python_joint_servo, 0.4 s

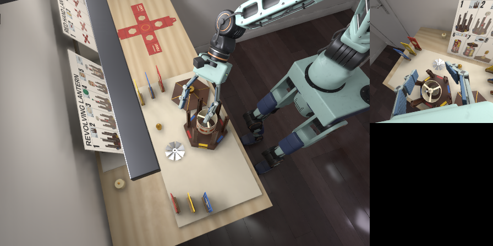R joints -23 22 -48 119 -103 -52 -112, 559 -13 237, 53 40 -75, 60 -80 -1, 87. Torso joints 406. Base. Camera 692 307 893, -12 -40 -91, -94 34 -3
arm.servo_j([-0.406, 0.382, -0.845, 2.078, -1.798, -0.900, -1.949])
arm.gripper.move(0.087)
torso.move(0.406)
base.move(0.000, 0.000, 0.000)

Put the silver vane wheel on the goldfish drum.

arm.servo_j([-0.575, 0.408, -0.865, 2.050, -1.771, -0.627, -1.604])
